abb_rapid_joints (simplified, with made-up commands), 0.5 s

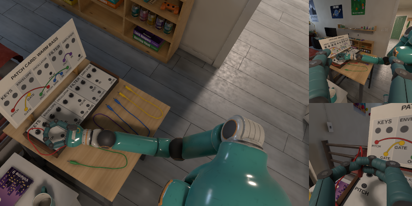R joints 31 4 -9 85 3 -13 95, 668 -92 119, 96 28 1, 28 -96 1, 0, tips 0 -7 129, 12 0 127, -12 11 132. L joints 16 37 34 132 -62 78 -120, 326 207 350, 28 -96 -7, -96 -28 -2, 126, tips 0 75 145, 12 -74 147, -12 -74 147. Torso joints 474. Base. Camera 286 175 1071, 3 -51 -86, -93 -33 15
T_ROB_R: MoveAbsJ [31.0,4.5,-8.7,85.1,2.8,-13.1,94.5], v10, fine, tool0;
T_ROB_R: g_MoveTo 0.0;
T_ROB_R: Set_thumb [0.0,-7.5,129.5];
T_ROB_R: Set_index [11.5,-0.2,127.4];
T_ROB_R: Set_middle [-11.5,10.7,131.8];
T_ROB_L: MoveAbsJ [16.3,37.2,34.2,132.2,-61.9,78.2,-120.3], v10, fine, tool0;
T_ROB_L: g_MoveTo 126.1;
T_ROB_L: Set_thumb [0.0,75.2,145.4];
T_ROB_L: Set_index [11.5,-74.1,146.5];
T_ROB_L: Set_middle [-11.5,-74.1,146.5];
Set_torso [474.3];
Set_base [0.0,0.0,0.0];

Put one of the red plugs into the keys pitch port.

T_ROB_R: MoveAbsJ [31.6,4.2,-8.6,82.6,2.8,-11.2,94.3], v20, fine, tool0;
T_ROB_R: Set_thumb [0.0,10.0,115.1];
T_ROB_R: Set_index [11.5,-9.0,121.3];
T_ROB_R: Set_middle [-11.5,-9.5,120.2];
Set_base [-0.1,-0.1,0.0];
